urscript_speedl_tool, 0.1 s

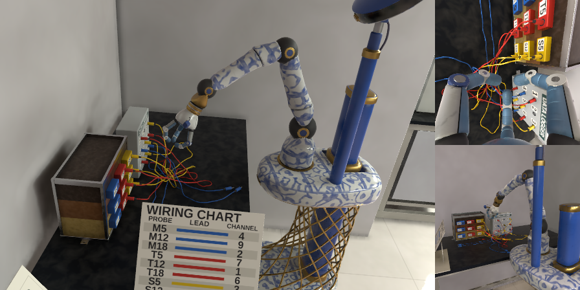R -121 752 1278, -49 85 -22, -77 -29 57, 25, tips 0 -20 132, 17 10 132, -18 10 133. Base. Camera 990, 4 50 86, 100 -7 0

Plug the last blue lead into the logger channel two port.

speedl(in_tool([0.198, -0.125, 0.106, 0.52, 0.03, -0.94]), a=5)
rq_move(211)
set_thumb([0.000, 0.000, 0.000])
set_index([0.000, 0.000, 0.000])
set_middle([0.000, 0.000, 0.000])
set_base([0.000, 0.000, 0.00])
